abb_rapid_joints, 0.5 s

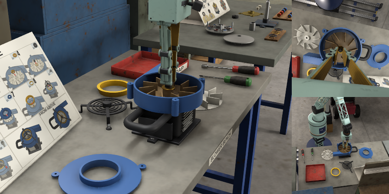R joints 3 32 112 0 36 -158, 721 -42 168, 0 0 -100, 43 90 0, 20. Torso joints 104. Base. Camera 817 1106 603, -3 -92 -40, -100 3 0
MoveAbsJ [3.4,31.7,112.4,0.0,35.8,-158.1], vmax, fine, tool0;
g_MoveTo 20.3;
Set_torso [103.7];
Set_base [0.0,0.0,0.0];

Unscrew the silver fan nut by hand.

MoveAbsJ [3.4,31.7,112.5,-0.1,35.8,-111.1], vmax, fine, tool0;
Set_base [0.0,0.1,0.0];
